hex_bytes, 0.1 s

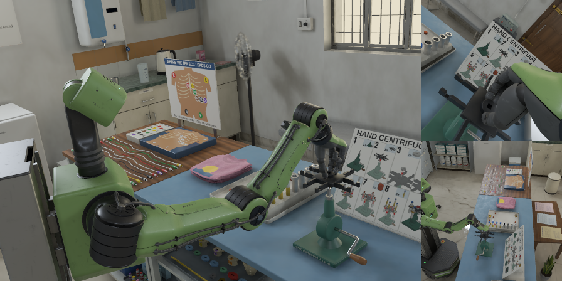R 291 535 1145, 1 100 -1, 73 0 68, 22, tips 15 27 124, 24 65 125, 6 64 125, -10 43 56. Base. Camera 791, -3 33 94, 100 10 0

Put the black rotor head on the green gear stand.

7FD80081D8027FE7F6ED2800800800800800800800800800800800800800800800
